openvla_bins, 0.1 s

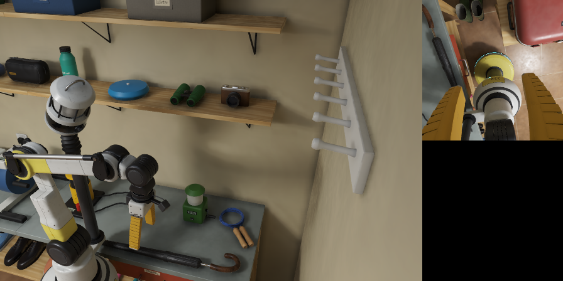R -221 305 1059, -10 85 52, -28 48 -84, 90. Camera 1245, 0 -86 -50

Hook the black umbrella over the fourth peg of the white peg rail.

129 134 146 128 127 130 206
